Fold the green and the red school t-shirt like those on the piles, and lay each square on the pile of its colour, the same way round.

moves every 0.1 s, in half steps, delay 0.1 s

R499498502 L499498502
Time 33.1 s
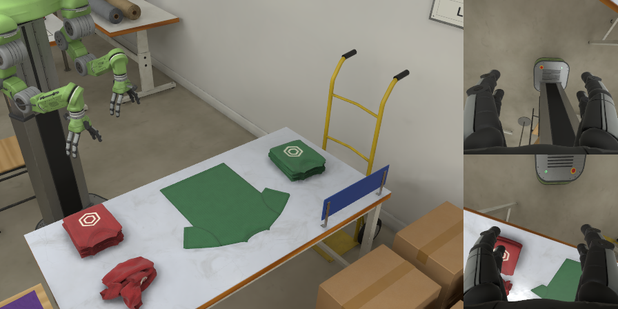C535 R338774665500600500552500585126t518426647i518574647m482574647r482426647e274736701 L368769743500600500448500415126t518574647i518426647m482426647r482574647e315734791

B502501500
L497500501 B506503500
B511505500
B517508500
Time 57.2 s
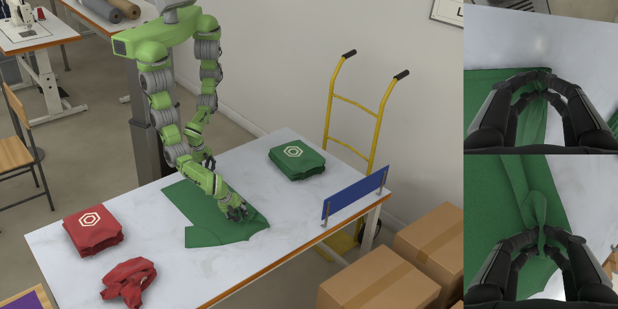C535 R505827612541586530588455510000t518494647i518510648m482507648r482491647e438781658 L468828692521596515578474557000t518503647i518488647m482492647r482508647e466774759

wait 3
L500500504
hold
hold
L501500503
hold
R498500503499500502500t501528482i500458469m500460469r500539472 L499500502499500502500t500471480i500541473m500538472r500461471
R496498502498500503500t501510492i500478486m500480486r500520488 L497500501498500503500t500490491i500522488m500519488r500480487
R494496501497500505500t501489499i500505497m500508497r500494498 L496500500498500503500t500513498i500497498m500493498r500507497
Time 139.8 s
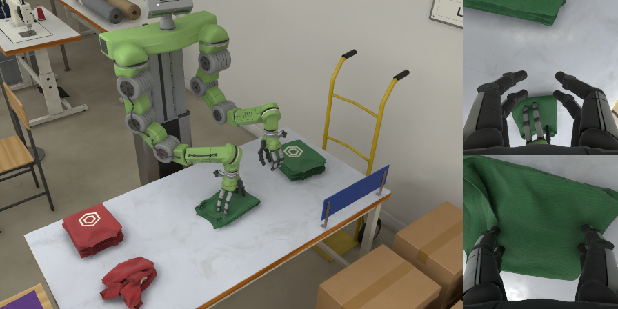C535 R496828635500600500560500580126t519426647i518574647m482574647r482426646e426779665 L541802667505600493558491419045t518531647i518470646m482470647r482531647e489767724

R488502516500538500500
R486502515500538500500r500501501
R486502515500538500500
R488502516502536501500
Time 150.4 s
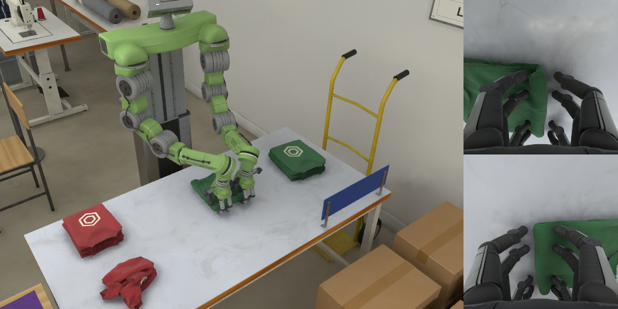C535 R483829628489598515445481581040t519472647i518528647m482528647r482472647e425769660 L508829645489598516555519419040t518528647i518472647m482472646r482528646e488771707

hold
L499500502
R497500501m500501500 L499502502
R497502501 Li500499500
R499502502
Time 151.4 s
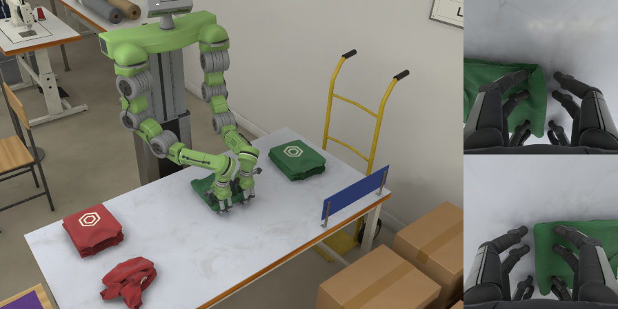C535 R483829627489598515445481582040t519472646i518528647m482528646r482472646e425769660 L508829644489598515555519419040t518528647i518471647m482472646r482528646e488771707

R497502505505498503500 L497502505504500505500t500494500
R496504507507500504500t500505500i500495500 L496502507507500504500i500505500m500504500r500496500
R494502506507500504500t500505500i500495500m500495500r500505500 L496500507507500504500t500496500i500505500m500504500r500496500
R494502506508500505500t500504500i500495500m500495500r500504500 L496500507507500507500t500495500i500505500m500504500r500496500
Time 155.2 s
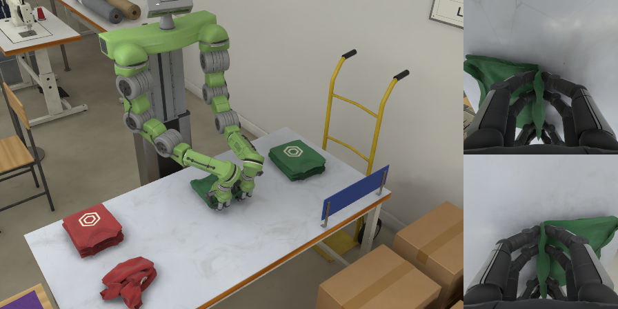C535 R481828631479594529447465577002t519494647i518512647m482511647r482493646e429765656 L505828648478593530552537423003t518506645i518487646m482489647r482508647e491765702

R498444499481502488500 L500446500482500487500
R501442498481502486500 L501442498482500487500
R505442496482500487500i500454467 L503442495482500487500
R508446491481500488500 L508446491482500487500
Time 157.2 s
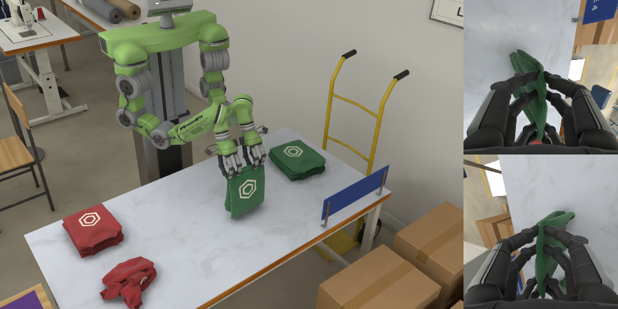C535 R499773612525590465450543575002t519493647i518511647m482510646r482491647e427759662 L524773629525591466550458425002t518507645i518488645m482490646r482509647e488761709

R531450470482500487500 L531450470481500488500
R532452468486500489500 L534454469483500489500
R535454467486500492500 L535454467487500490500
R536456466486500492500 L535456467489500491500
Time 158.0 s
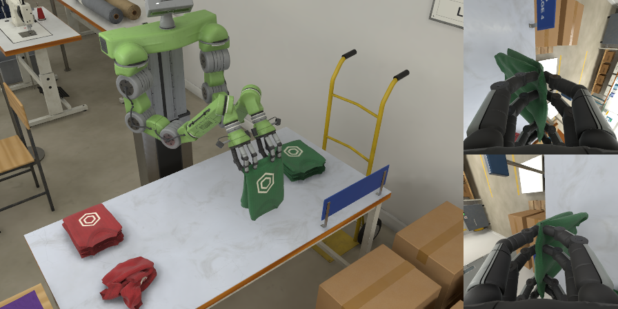C535 R515754597537578449456563565002t519493647i518511647m482509646r482491647e439753656 L540754613537578449543437435002t518507645i518489644m482491646r482509648e495756697

R522478481492500495500 L522478481492500495500
R510488492 L511488490
hold
Ri500456468
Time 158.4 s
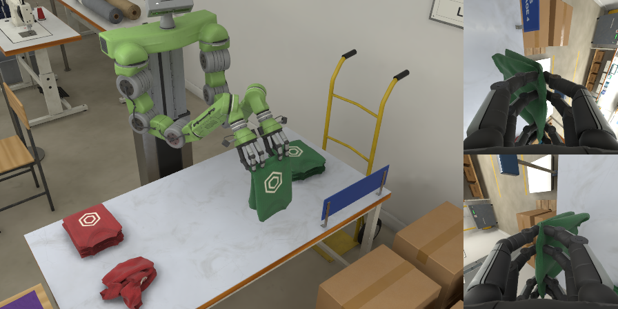C535 R520751593539575446458566562002t519493647i518511647m482509646r482491647e442752654 L545751609539575446541434438002t518507645i518489644m482491646r482509648e496755695

hold
hold
hold
hold
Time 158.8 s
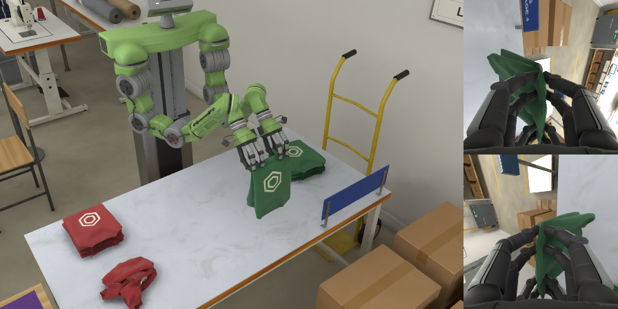C535 R519751593539575446458567562002t519493647i518511646m482509646r482491647e442752655 L544751610539575446541433438002t518507645i518489644m482491646r482509648e496756696

hold
hold
hold
hold
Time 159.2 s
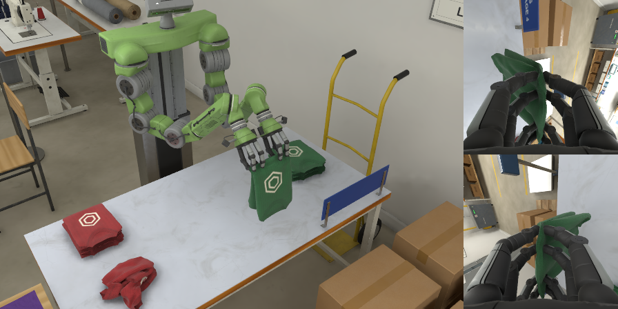C535 R519751593539575446458567562002t519493647i518511646m482509646r482491647e442752655 L544751610539575446541433438002t518507645i518489644m482491646r482509648e496756696

hold
hold
hold
hold
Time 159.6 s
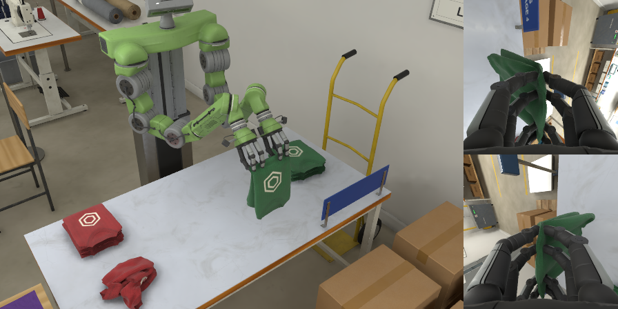C535 R519751593539575446458567562002t519493647i518511646m482509646r482491647e442752655 L544751610539575446541433438002t518507645i518489644m482491646r482509648e496756696

hold
hold
hold
hold
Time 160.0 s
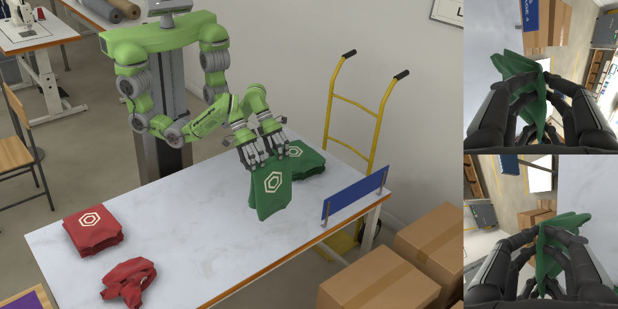C535 R519751593539575446458567562002t519493647i518511646m482509646r482491647e442752655 L544751610539575446541433438002t518507645i518489644m482491646r482509648e496756696

hold
hold
hold
hold
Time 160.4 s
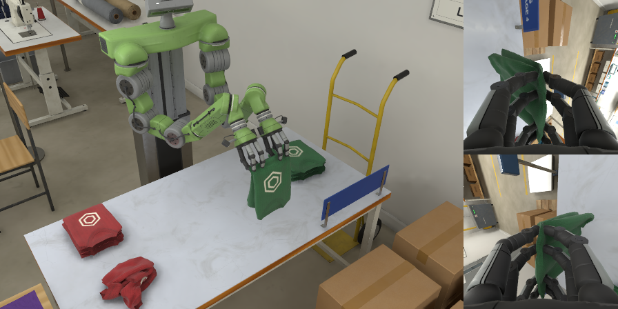C535 R519751593539575446458567562002t519493647i518511646m482509646r482491647e442752655 L544751610539575446541433438002t518507645i518489644m482491646r482509648e496756696

hold
hold
hold
hold
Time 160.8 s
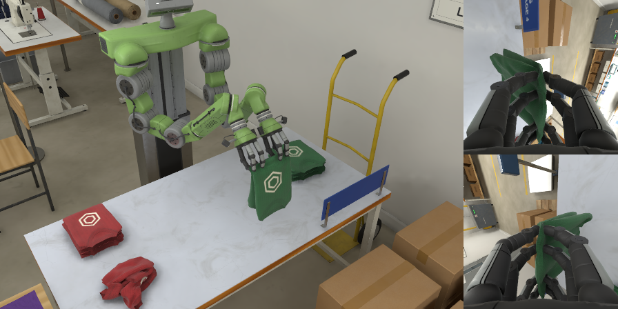C535 R519751593539575446458567562002t519493647i518511646m482509646r482491647e442752655 L544751610539575446541433438002t518507645i518489644m482491646r482509648e496756696

hold
hold
hold
hold
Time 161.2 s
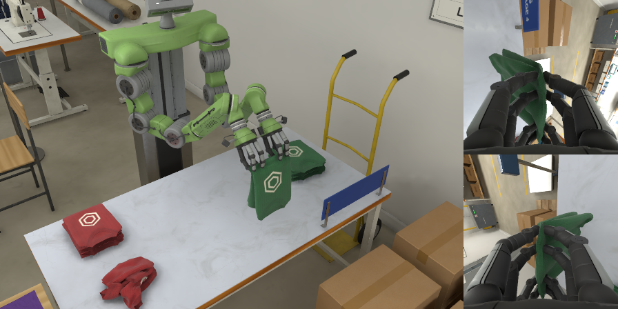C535 R519751593539575446458567562002t519493647i518511646m482509646r482491647e442752655 L544751610539575446541433438002t518507645i518489644m482491646r482509648e496756696

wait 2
B499501500
B497506500
B492514500
B487524500
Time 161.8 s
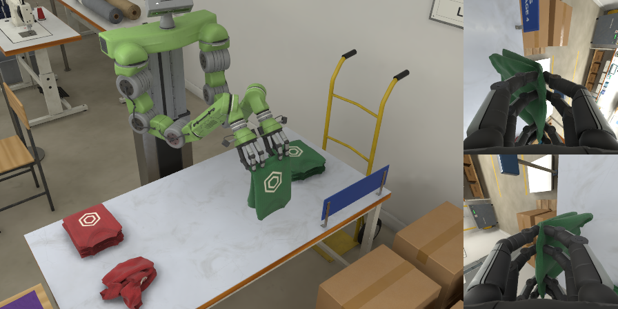C535 R520751593539575446459567562002t519493647i518511646m482509646r482491647e443752657 L545751610539575446541434438002t518507645i518489644m482491646r482509648e497756698

B482532500
B478539500
B475546499
B472552499
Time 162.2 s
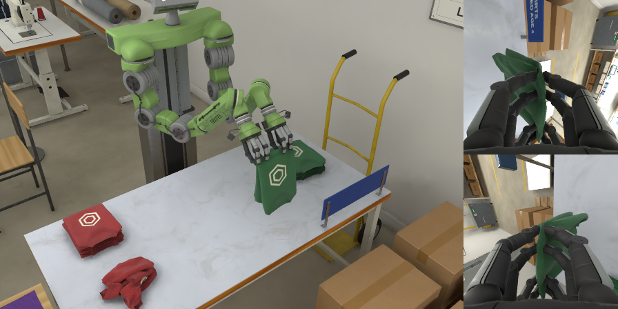C535 R527751609539575446458567562002t519493647i518511646m482509646r482491647e451752674 L552751626539575446541433438002t518507645i518489644m482491646r482509648e505756715

B470556499
B467558500
B466560500
B466561499
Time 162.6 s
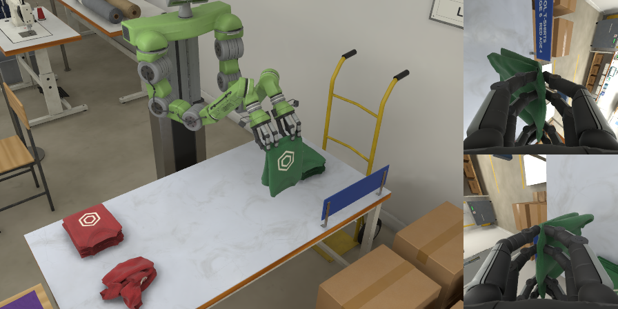C535 R538751633539575446459567562002t519493647i518511646m482509646r482491647e462752699 L563751650539575446541433438002t518507645i518489644m482491646r482509648e517756740

B467561499
B467560500
B469557500
B471552499
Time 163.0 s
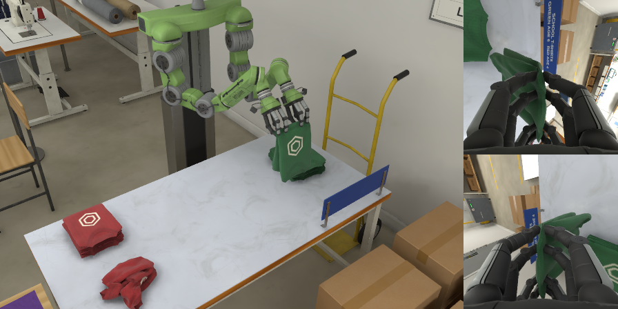C535 R549751657539575446459567562002t519493647i518511646m482509646r482491647e472752719 L574751674539574446541433438002t518507645i518489644m482491646r482509648e526756760

B474546499
B477540500
B482533500
B486526500
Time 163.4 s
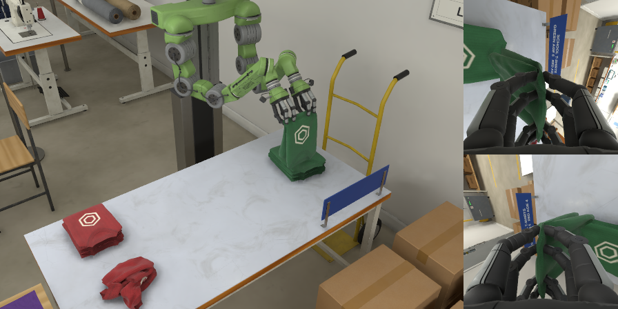C535 R560751680538574445459567562002t519493647i518511646m482509646r482491647e483752743 L585751697538574445541433438002t518507645i518489644m482491646r482509648e538756784

B491517500
B495508500
hold
hold
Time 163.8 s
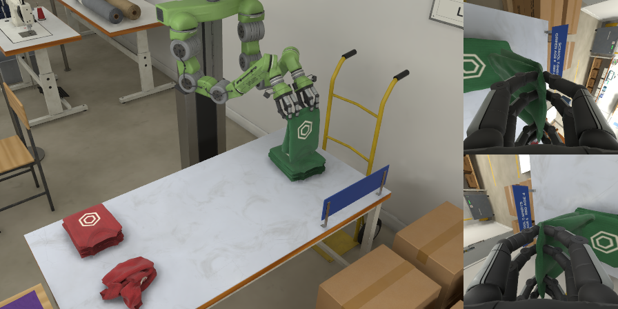C535 R563751687538575445459567562002t519493647i518511646m482509646r482491647e485752748 L589751703538575445541433438002t518507645i518489644m482491646r482509648e540756789

hold
hold
hold
hold
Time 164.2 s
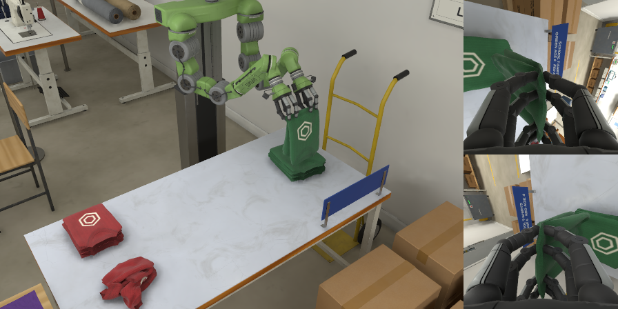C535 R562751685539575446459567562002t519493647i518511646m482509646r482491647e485752748 L587751702538575446541433438002t518507645i518489644m482491646r482509648e540756789

hold
hold
hold
hold
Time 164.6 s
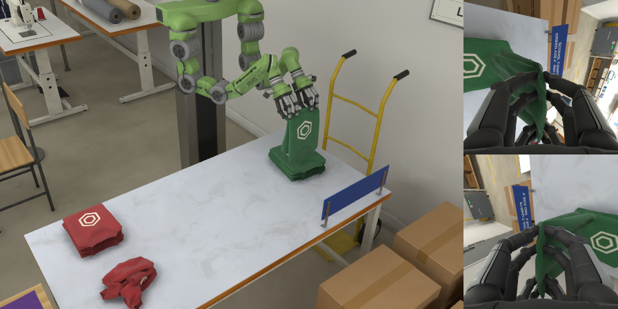C535 R563751686538575446459567562002t519493647i518511646m482509646r482491647e485752748 L588751703538575446541433438002t518507645i518489644m482491646r482509648e540756789

hold
hold
hold
hold
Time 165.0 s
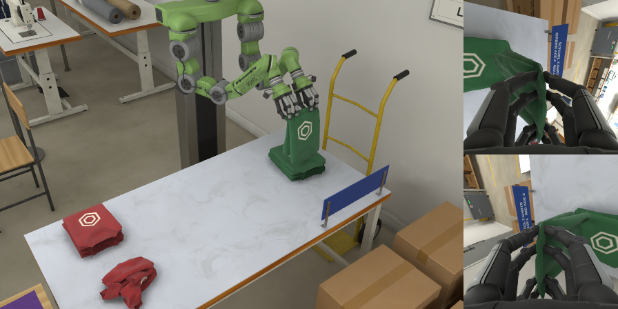C535 R563751686538575446459567562002t519493647i518511646m482509646r482491647e485752748 L588751703538575446541433438002t518507645i518489644m482491646r482509648e540756789

hold
hold
hold
hold
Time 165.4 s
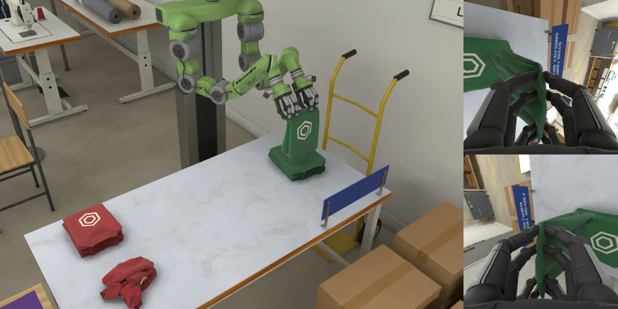C535 R563751686538575446459567562002t519493647i518511646m482509646r482491647e485752748 L588751703538575446541433438002t518507645i518489644m482491646r482509648e540756789

hold
hold
hold
hold
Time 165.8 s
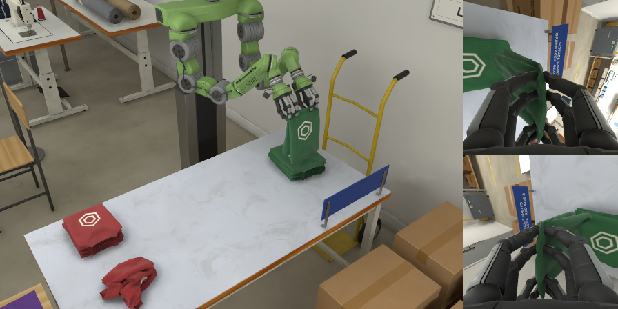C535 R563751686538575446459567562002t519493647i518511646m482509646r482491647e485752748 L588751703538575446541433438002t518507645i518489644m482491646r482509648e540756789

hold
hold
R507498497 L507498497
R517498492 L517498492
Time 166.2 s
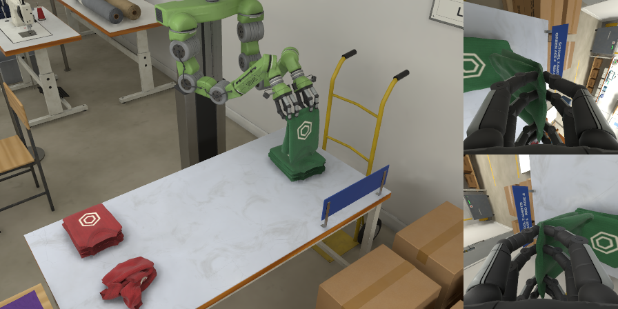C535 R563751686538575446459567562002t519493647i518511646m482509646r482491647e486752748 L588751703538575446541433438002t518507645i518489644m482491646r482509648e540755789

R530498486500502500500 L531498484500502500500
R539500479500504500500 L540500478499504502500
R543500477498504499500 L542500474497504501500
R541500476 L539500475
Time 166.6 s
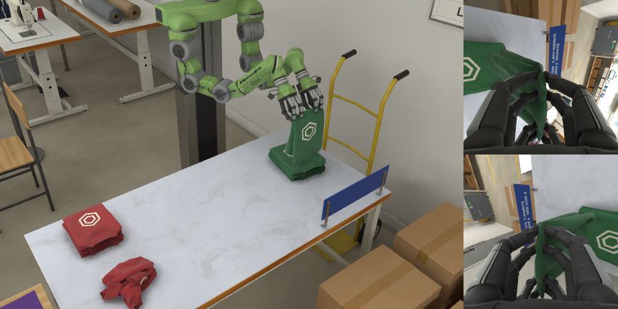C535 R570751682537575445460566563002t519493647i518511646m482509646r482491647e492748745 L595751699537575445540434437002t518507645i518489644m482491646r482509648e545753785

R538500474498502499500 L536500473498502499500
R532500471497504501500 L535498470498504499500
R532502468497504501500 L534500469
R530502467498504499500 L532502468498504499500
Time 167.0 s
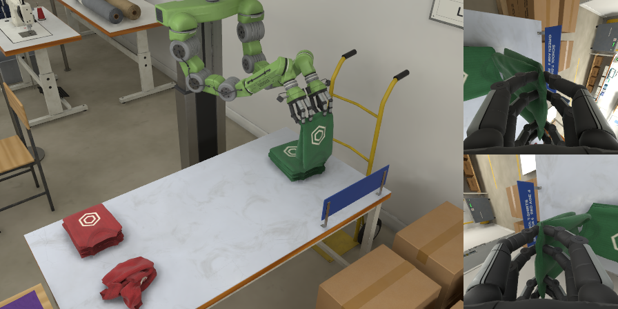C535 R578752676535575443461567563002t519493647i518511646m482509646r482491647e498743742 L604751692535575444539433436002t518507645i518489644m482491646r482509648e550750781

R528506463 L528504466
R523510463 L525506464497502501500
R520516465 L521514463
R513522468 L517520466
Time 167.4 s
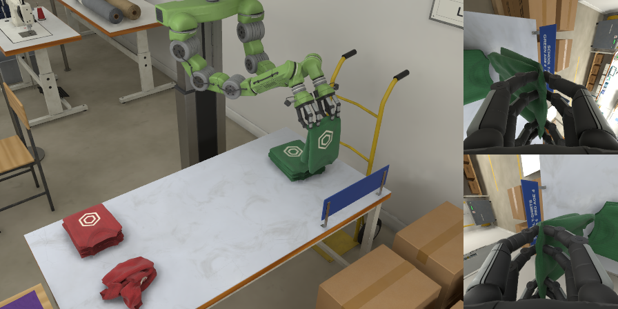C535 R585754668534574443462567564002t519493647i518511646m482509646r482491647e502739737 L610753684534575443538433436002t518507645i518489644m482491646r482509648e554746776

R506532480 L510528476
R500538496 L505536489
R491542511 L494540506
R486538522 L488540519
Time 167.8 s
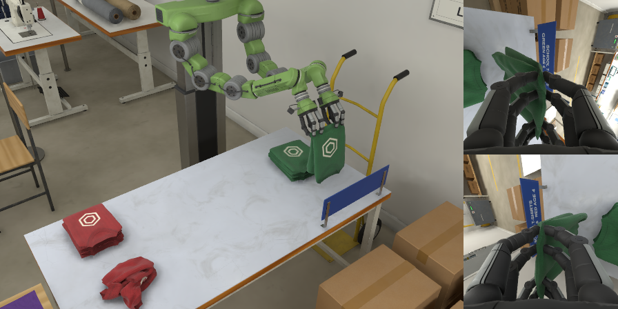C535 R587761664534574443462567564002t519493647i518511646m482509646r482491647e501742737 L613760679534574443538433436002t518507645i518489644m482491646r482509648e554748776

R481534531 L482536529
R478528536 L479532534
R477526537 L477528537
R477524537 L477524537
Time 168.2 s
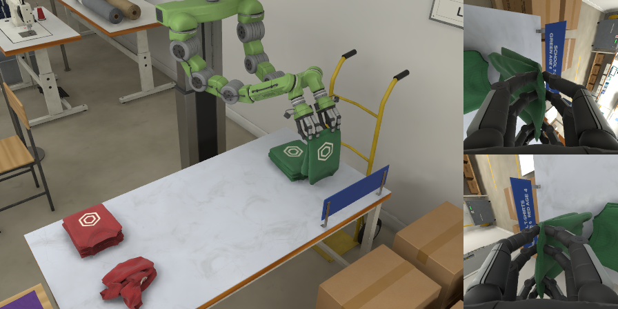C535 R583769671535574443462567564002t519493647i518511646m482509646r482491647e497750742 L609768685534574442538433436002t518507645i518489644m482491646r482509648e551756782

R477524537 L477524537
R477524537 L478524538
R477526537 L478526538
R477526537 L477526537
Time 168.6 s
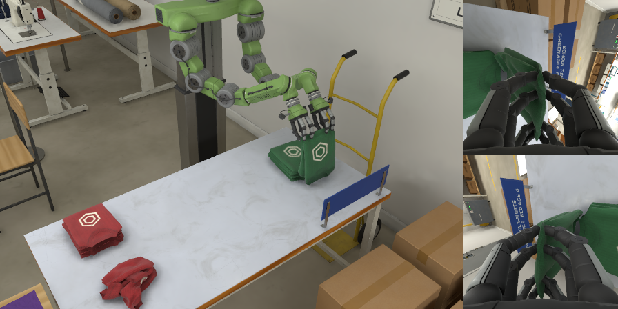C535 R579774678535574442462567563002t519493647i518511646m482509646r482491647e491757747 L605774693534574442538433437002t518507645i518489644m482491646r482509648e546763789

R478528538 L477526537
R478528536 L478528536
R479530534 L479530537
R479530534 L480530535
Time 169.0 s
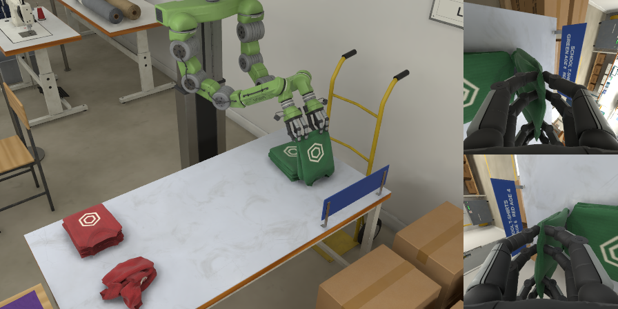C535 R574780686535574442462567564002t519493647i518511646m482509646r482491647e486763752 L600780701534574442538433437002t518507645i518489644m482491646r482509648e542768797

R479532534502502501500 L479532534502500501500
R480532532 L479532534
R482532533502500501500 L480534532
R480532532 L480534532
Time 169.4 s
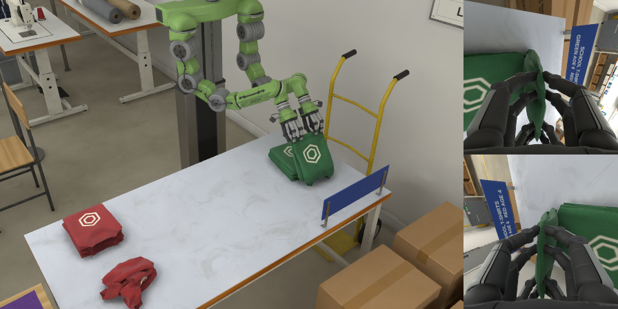C535 R570787693534575443462566564002t519493647i518511646m482509646r482491647e481767756 L596787708534575443538433436002t518507645i518489644m482491646r482509648e537773804

R480532532 L480534532503500499500
R480534532502500501500 L480532532
R480532532 L480532532502500501500
R480532532502500501500 L479532534
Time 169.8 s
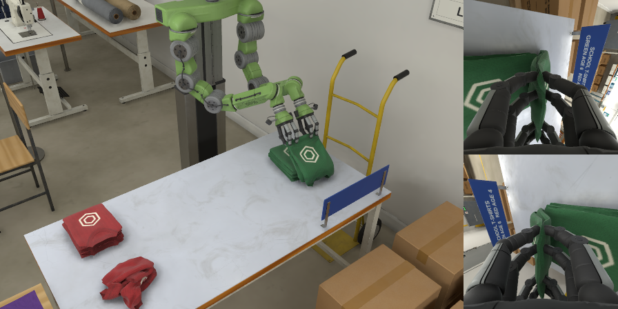C535 R566794700534575444462566565002t519493647i518511646m482509646r482491647e475771760 L592794715534575444538434435002t518507645i518489644m482491646r482509648e533776812

R480530535 L480530535
R479532534 L480532535502500501500
R479532534502500501500 L479530534
R479530534 L478530536
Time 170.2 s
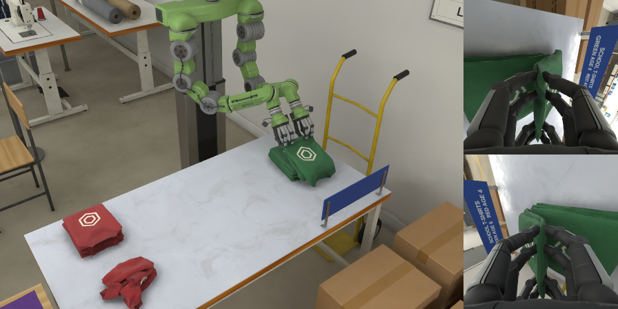C535 R562801707533576444461565565002t519493647i518511646m482509646r482491647e469775763 L589801722533576444539435435002t518507645i518489644m482491646r482509648e528778820

R479528534 L478530536502500501500
R477528537502500501500 L478528536
R478526538 L477526537502500501500
R479524537502500501500 L478524538
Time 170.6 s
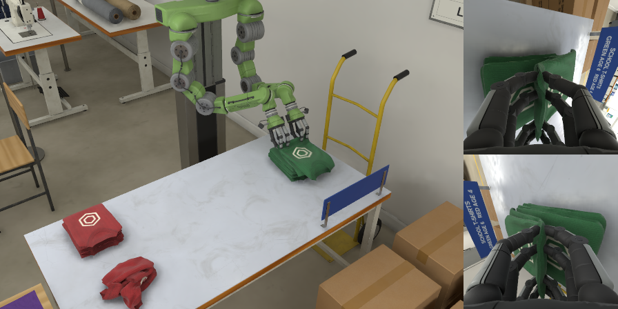C535 R558808714533577445461564566002t519493647i518511647m482509646r482491647e464777766 L584808729533577445540436434002t518507645i518489644m482491646r482509648e523780828

R481520531 L483520532
R486512522 L486514522502500501500
R493506512502500501500 L493508512
hold
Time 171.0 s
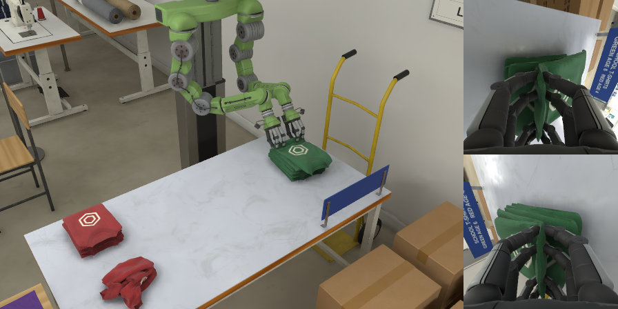C535 R555812720532577446460563566002t519493647i518511647m482509646r482491647e460778767 L581811735532578446540437433002t518507645i518489644m482491646r482509648e520780832

hold
L497498501
hold
hold
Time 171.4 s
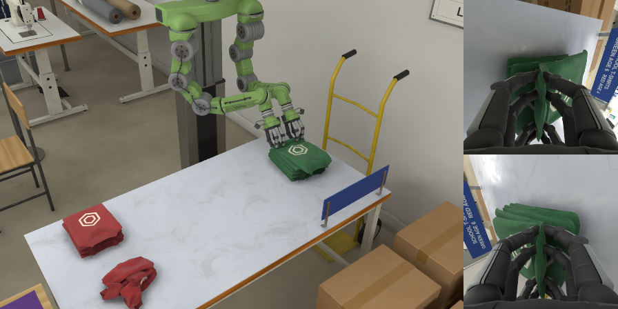C535 R555812720532578446460563567002t519493647i518511647m482509646r482491647e461778767 L581812735532578446540437433002t518507645i518489644m482491646r482509648e520780832

R497500501
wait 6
R496500502 L496500502500502500500
R494500506500502500500 L496502502
R492502509500504500500 L495504504501502498500
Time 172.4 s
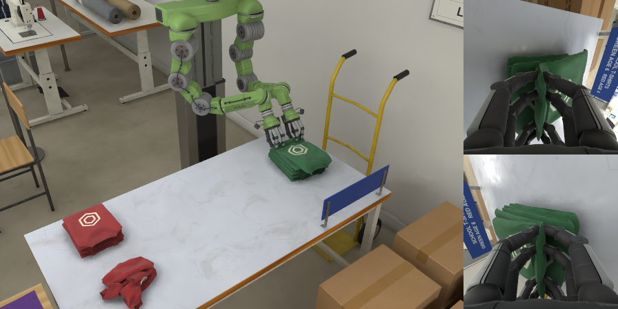C535 R555812720532578446460563567002t519493647i518511647m482509646r482491647e460778768 L581812735532578446540437433002t518507645i518489644m482491646r482509648e520780832

R492504509500504500500 L494504506503504499500
R491506511501504498500 L493504507502506501500
R490504513503506499500 L493504507
R490504513 L492506509502504501500
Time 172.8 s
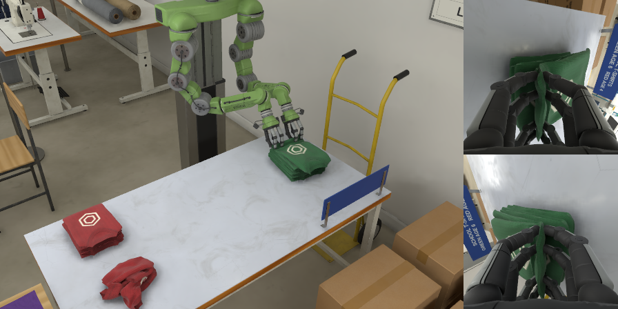C535 R553813722531578446462562568002t519493647i518511647m482509646r482491647e460779768 L580813736530578446538438431002t519507645i518489644m482491646r482509648e519780833

R491504511502504501500 L492506509
R491506511 L494506510502504501500
R493506512502502501500 L494508510
R494506510502502501500 L494508510503502502500
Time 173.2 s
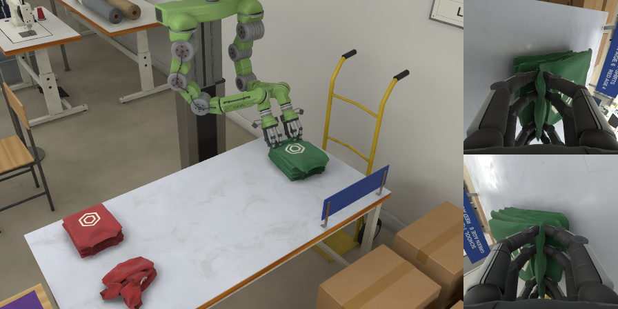C535 R552814724529579446464561570002t518493647i518511647m482509646r482491647e459779769 L579813738528579445536438430002t519507645i518489644m482491646r482510648e518780834

R496504507 L493508507
R497504505
R498504503502500501500
hold
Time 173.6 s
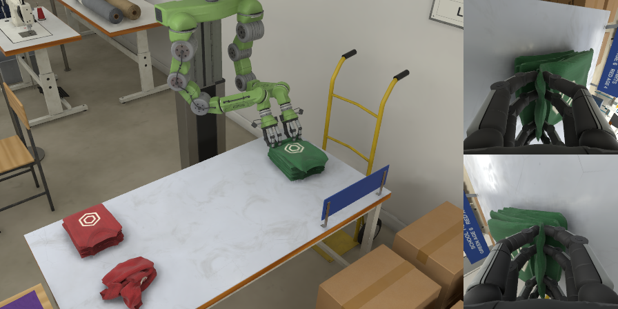C535 R551814725528579446464561571002t518493647i518511647m482509646r482491647e459779769 L578814739528579446536439429003t519507645i518489645m482491646r482510648e518780835

hold
R497500501t500532479i500457469m500458470r500542468 L498504503t500472482i500539474m500541470r500456466
R497496501t500521487i500468481m500470482r500530480 L498502503t500482489i500528485m500529482r500468479
R499496502t500501496i500492495m500494496r500506494 L498498503t500500498i500506497m500506496r500493494
R499494502t500487499i500509499m500510500r500490499 L498496503t500512501i500491502m500489501r500510499
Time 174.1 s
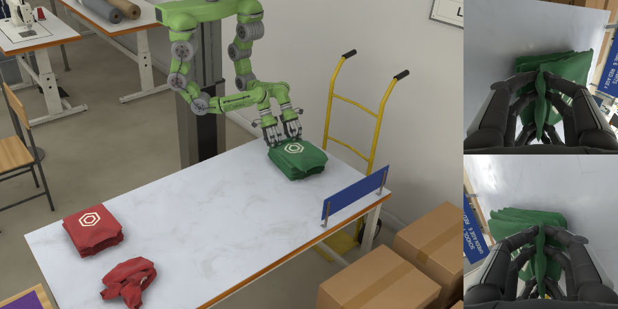C535 R551814725528580446464561571003t518491647i518510646m482509646r482490647e459779769 L578813739528580446536439429004t519509645i518489645m482491646r482511647e518780835

R498490503t500486500i500513500m500513501r500488500 L498494503t500513501i500489502m500487501r500512499
R496490502t500487501i500514502m500514502r500487501 L498492503t500513501i500488502m500486501r500512500
R495492504t500495501i500507501m500507501r500493501 L496490502t500506501i500494501m500493501r500507500
R497494505t500500501i500501500m500502500r500498500 L495492504t500501500i500498500m500498500r500501500
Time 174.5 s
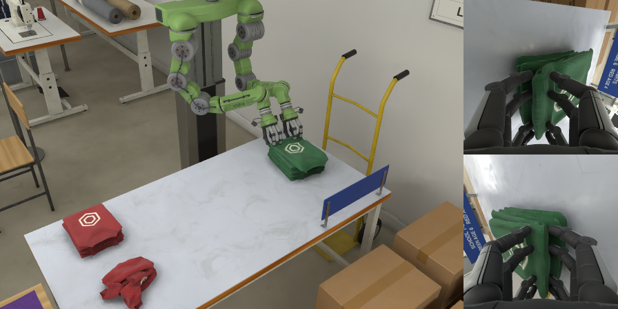C535 R551812726528580446464561571030t518477647i518522647m482523647r482477647e459778769 L578812740527580446536440429029t519523646i518478647m482478646r482522646e518780835

R496494507t500502500i500499500m500499500r500501500 L496494507t500498500i500501500m500501500
R495496508 L495496508
R492496514 L493496512
R489496517m500499500r500501500 L489496517
